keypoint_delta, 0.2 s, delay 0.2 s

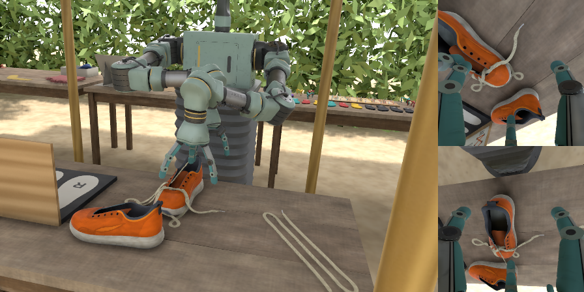R -37 392 1114, -8 100 2, 65 7 -76, 142, tips 0 -82 146, 71 41 147, -70 40 147. L -66 394 942, -8 100 2, 87 8 -48, 142, tips 0 81 147, 70 -40 147, -71 -41 146. Base. Camera 535, 1 32 95, 100 -5 0

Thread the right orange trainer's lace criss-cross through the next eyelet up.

R541474499498503491511497502t500499500i500500500m485509492 L552473502507498505500504492i516495492m500500500 B500500500
